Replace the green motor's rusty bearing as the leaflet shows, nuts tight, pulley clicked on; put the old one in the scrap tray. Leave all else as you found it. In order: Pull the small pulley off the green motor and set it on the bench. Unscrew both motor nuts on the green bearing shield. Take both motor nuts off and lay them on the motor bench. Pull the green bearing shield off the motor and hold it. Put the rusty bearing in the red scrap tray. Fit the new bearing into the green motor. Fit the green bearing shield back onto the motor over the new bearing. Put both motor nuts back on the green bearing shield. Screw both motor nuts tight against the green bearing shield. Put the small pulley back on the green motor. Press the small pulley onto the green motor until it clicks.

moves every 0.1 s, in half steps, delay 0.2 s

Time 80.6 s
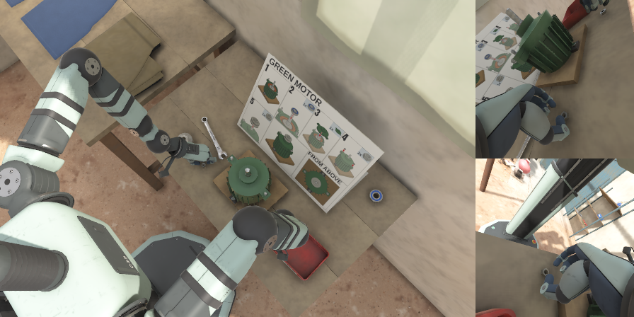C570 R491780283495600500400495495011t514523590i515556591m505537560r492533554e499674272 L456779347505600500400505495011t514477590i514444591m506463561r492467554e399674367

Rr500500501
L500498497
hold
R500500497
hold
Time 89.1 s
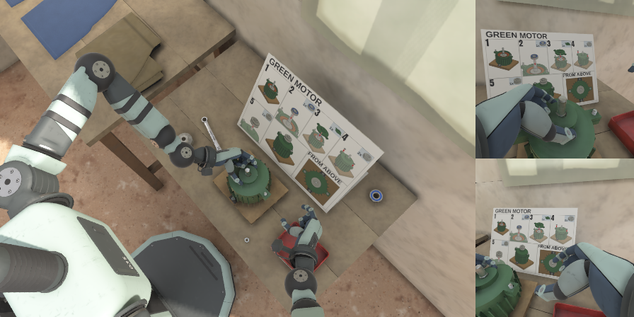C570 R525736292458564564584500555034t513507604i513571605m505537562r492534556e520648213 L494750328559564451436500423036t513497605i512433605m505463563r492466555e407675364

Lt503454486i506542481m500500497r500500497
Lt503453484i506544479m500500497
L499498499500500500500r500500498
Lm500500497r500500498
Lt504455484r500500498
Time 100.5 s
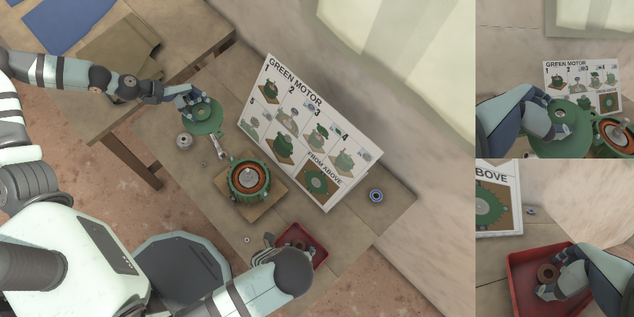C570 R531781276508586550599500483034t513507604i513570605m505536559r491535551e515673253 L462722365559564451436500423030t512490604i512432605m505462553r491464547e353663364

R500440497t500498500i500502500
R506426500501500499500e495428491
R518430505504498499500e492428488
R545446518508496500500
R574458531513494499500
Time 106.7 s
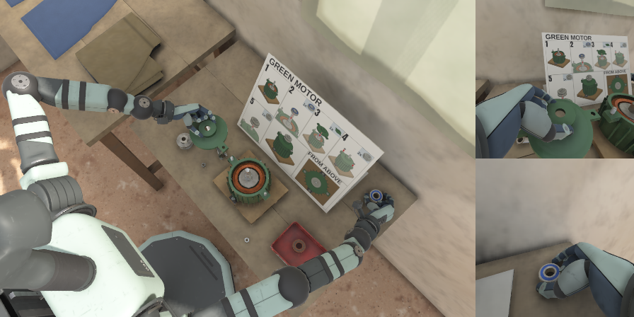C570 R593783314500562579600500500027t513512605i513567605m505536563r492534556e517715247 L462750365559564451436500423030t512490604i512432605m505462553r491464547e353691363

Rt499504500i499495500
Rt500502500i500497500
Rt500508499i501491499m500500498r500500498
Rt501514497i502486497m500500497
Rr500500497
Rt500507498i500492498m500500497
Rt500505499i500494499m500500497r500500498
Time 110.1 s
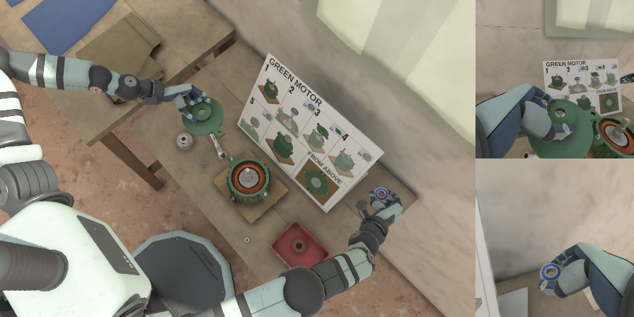C570 R585752307495562578600500506021t513516604i512561605m505538553r491536547e520673244 L462723365559564451436500423030t512490604i512432605m505462553r491464547e353663364

R424462435501480501500
R418462443500480500500
R412464457500480500500
R404466475500478500500
R403472494500478500500
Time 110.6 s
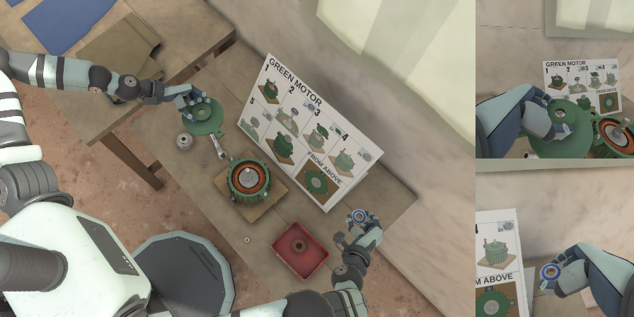C570 R565743290484562577598500521021t513516604i512561605m505538553r491536547e520655234 L462722364559564451436500423030t512490604i512432605m505462553r491464547e353663364

R401476512500478500500e483472519
R402482530500478500500
R407486545500480500500
R411488552500480503500
R413488553500482503500
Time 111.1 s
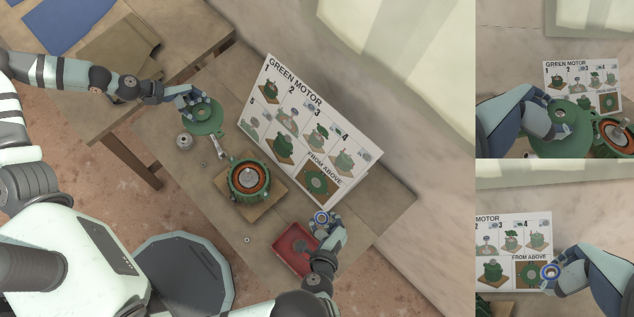C570 R539736291470562572592500539021t513516604i512561605m505538553r491536547e516646236 L462722364559564451436500423030t512490604i512432605m505462553r491464547e353663364

R412490556500484500500
R414494557500486500500
R415498562500490500500
R419502563
R421504565500498500500e452498568
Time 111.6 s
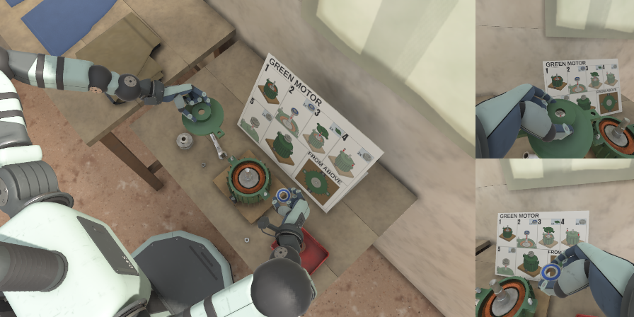C570 R516733306458562567585500553021t513516604i512561605m505538553r491536547e509642247 L462722364559564451436500423030t512490604i512432605m505462553r491464547e353663364

R422504566e442498569
R435504554
R467500526
R493498504
R503498494
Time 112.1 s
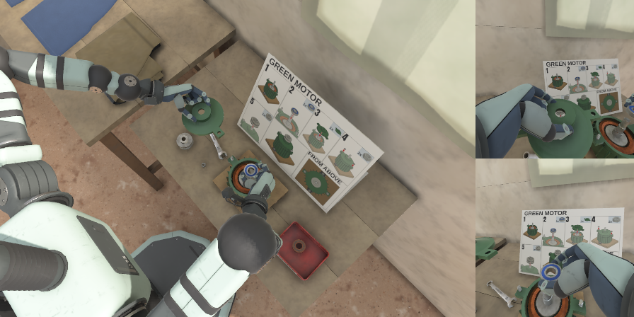C570 R495735324457562566584501555021t513516604i512561605m505538553r491536547e497641263 L462723365559564451436500423030t512490604i512432605m505462553r491464547e353663364

hold
Lt504458485
hold
hold
hold
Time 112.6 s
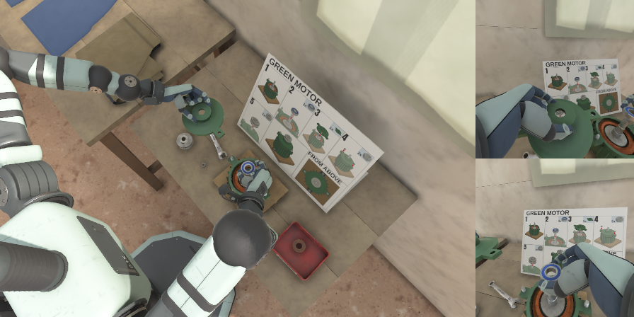C570 R495735324457562566584501555021t513516604i512561605m505538553r491536547e496641264 L462722364559564451436500423030t512490604i512432605m505462553r491464547e353663364

hold
hold
hold
hold
R500498494
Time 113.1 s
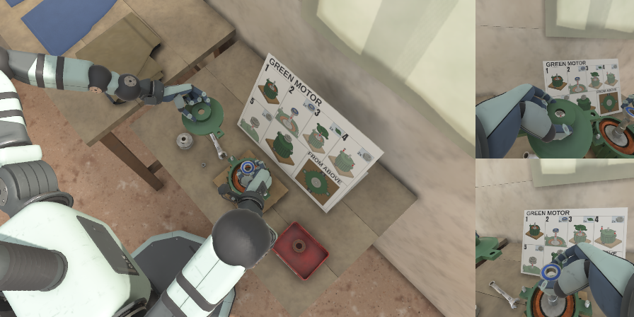C570 R495735324457562566584500555021t513516604i512561605m505538553r491536547e496641264 L462722365559564451436500423030t511490604i512432605m505462553r491464547e353663364

hold
hold
hold
R497510500497500497500
R496520501497500494500
R496524501
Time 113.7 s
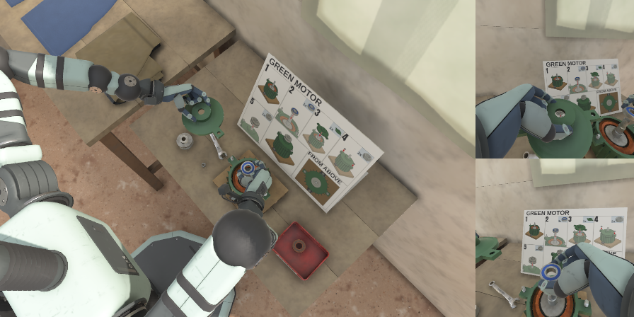C570 R495735324457562566584500555021t513516604i512561605m505538553r491536547e496641264 L462722365559564451436500423030t511490604i512432605m505462553r491464547e353663364

R499526499499500499500
R500534497
R500542494
R499540496
R500534497
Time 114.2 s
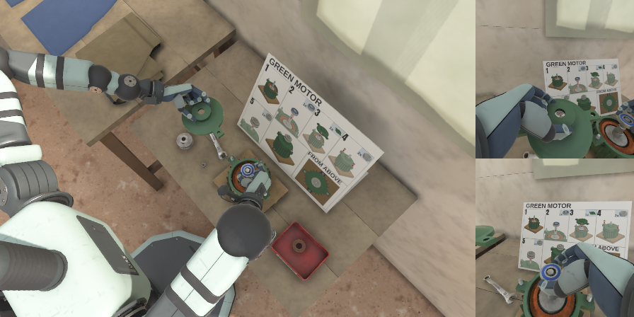C570 R494743325459564564584499555021t513516604i512561605m505538553r491536547e497647267 L462722365559564451436500423030t511490604i512432605m505462553r491464547e353663364

R500532497
R500530494
R500518494
hold
hold
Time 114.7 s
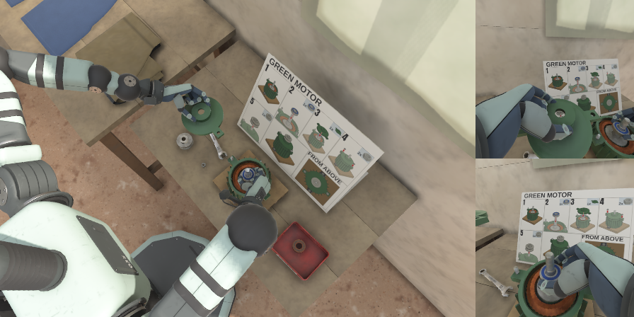C570 R494752325459565564584499555021t513516604i513561605m505538553r491536547e499657269 L462722365559564451436500423030t511490604i512432605m505462553r491464547e353663364

R500500497t500511498i501490498
Rt500504500i500496500
Rt500499500i500501500
hold
Rt500499500i500501500
hold
Rt500498500i500503500
Rt499494500i500506500m500499503r500499502
Rt499492500i500508500m500500505r500499504
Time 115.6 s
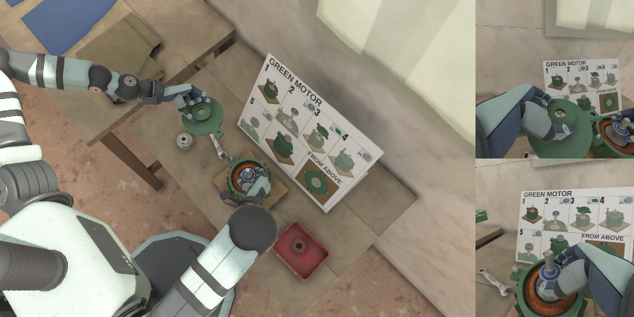C570 R494753325459565564584499555024t514514605i513563605m505538553r491536547e499658269 L462723365559564451436500423030t511490604i512432605m505462553r491464547e353663364

Rt499495500m500500505r500500505
Rm500500505r500499505
Rm500499504r500499504 Lt506458485
Rr500499503
Rm500500502r500499502
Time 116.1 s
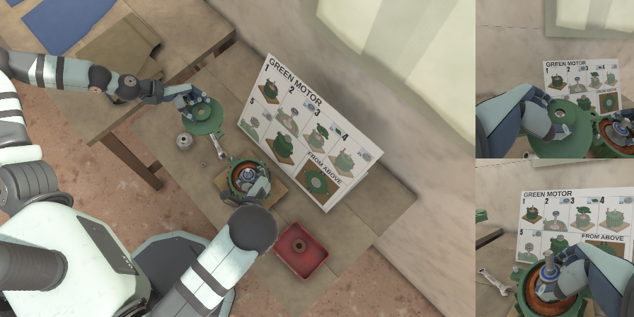C570 R494753325459565564584499555035t513507605i513571605m505537560r491535553e499658269 L462722365559564451436500423030t511490604i512432605m505462553r491464547e353663364

R502494493
R512478475
R525462457501494499500 L503496492
R528460445504476490500 L525500462
R523468443509456480500 L551504432
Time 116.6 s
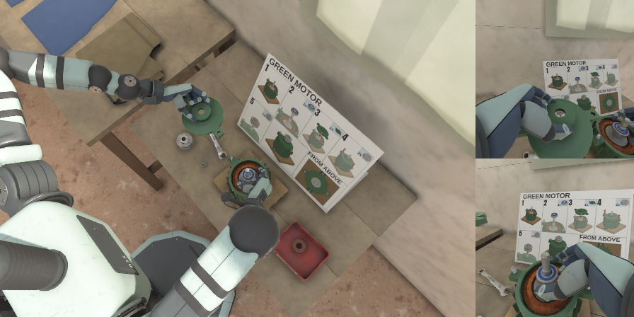C570 R496750322458565564584499555035t513507605i513572605m505537562r491534555e500656268 L462723365559564451436500423030t512490604i512432605m505462553r491464547e353663364

R517478448512446478500e543518456 L566508418501500501500
R512486455512440475500e549514439 L568508418
R507488461512440475500e545510437 L564508419
R504488460512440475500e535506444 L561506419501500499500
R501488460512440475500e527504453 L560504421
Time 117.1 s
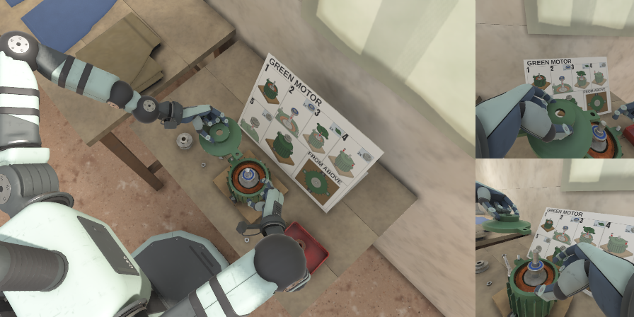C570 R501744309447569548551481584035t513507605i513572605m505537562r491534555e510656256 L477725347559565452436500423030t512490604i512432605m505462553r491464547e372658367

R504490460511442473500e519504462 L557510423
R504492460511442473500e515504469 L548522437
R501494463509440475500e509506483 L535538456
R498498466509440475500e504506493 L515548478
R492504469511440473500e501508501 L502546493
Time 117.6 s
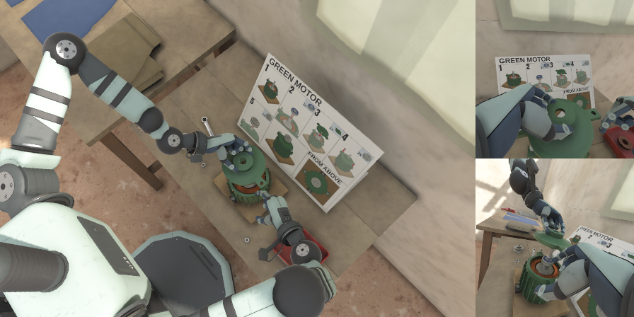C570 R502742298444579526495465594035t513507605i513572605m505537562r491534555e517656244 L493730328559565452436501423030t512490604i512432605m505462553r491464547e399658365

R488510470511440473500 L494530500
R487516471511440473500
R485524473511442473500e489510529
R481532477509442475500e486512535
R476542481509442475500 L497496500
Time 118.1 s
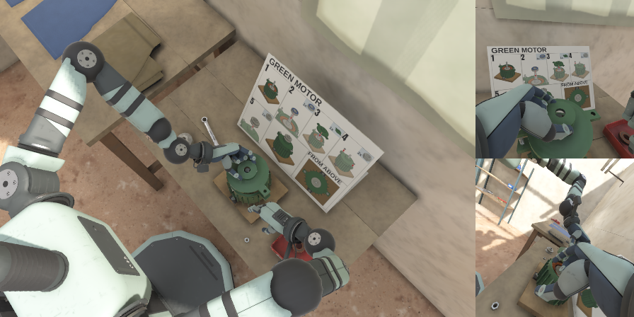C570 R501745290457590506439466571035t513507605i513572605m505537562r491534555e516657247 L494738327559565452436501423030t512490604i512432605m505462553r491464547e405665364

R472550482511442473500
R471554487512442472500
R469554485509442472500
R469556485509442472500
R472552485511446473500
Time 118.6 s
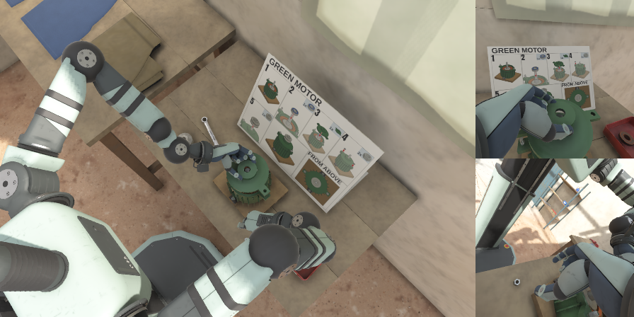C570 R496757285476597498407478531035t513507605i513572605m505537562r491534555e508660261 L494738327559565452436501423030t512490604i512432605m505462553r491464547e405665364

R482532490507466485500
R493510493503488494500
hold
hold
hold
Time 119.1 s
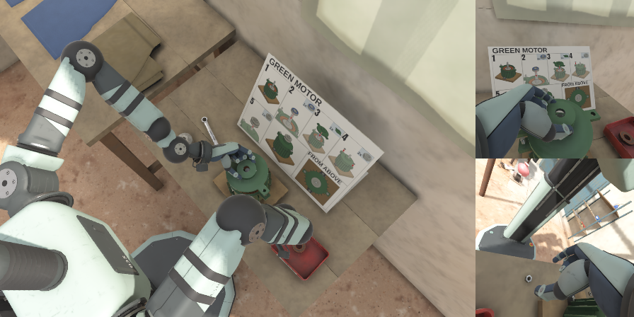C570 R491767283494600499400494494035t513507605i513572605m505537562r491534555e494663275 L494738327559565452436501423030t512490604i512432605m505462553r491464547e405665364

hold
hold
R499498499
hold
R497498500
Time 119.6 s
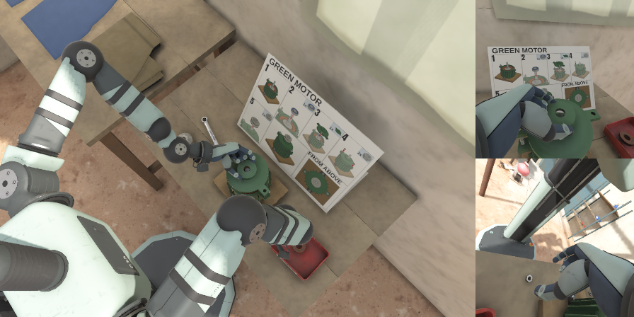C570 R491767283494600499400494495035t513507605i513572605m505537562r491534555e494663275 L494738327559565452436501423030t512490604i512432605m505462553r491464547e405665364

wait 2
R499500499
hold
L499500499
L500508497500498500500
L500518497
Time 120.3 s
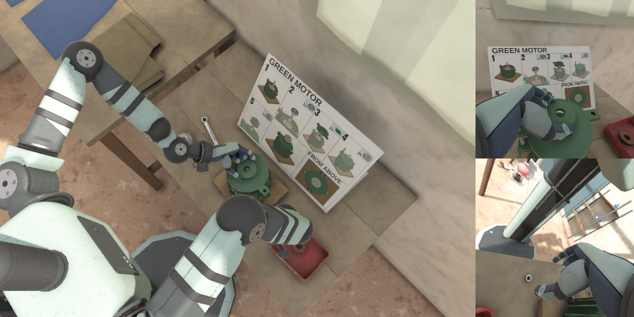C570 R491767283494600499400494495035t513507605i513572605m505537562r491534555e494663275 L494738327559565452436501423030t512490604i512432605m505462553r491464547e405665364

L500524497499498501500
L500526497
L499522499
L499516499
L497508497
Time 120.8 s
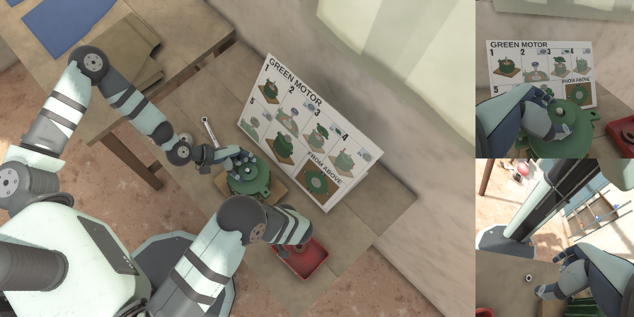C570 R491767283494600499400494495035t513507605i513572605m505537562r491534555e494663275 L494743327559565452437500422030t512490604i512432605m505462553r491464547e407669364

L496508498500500500500
hold
L497506497
L497504497
L497494497
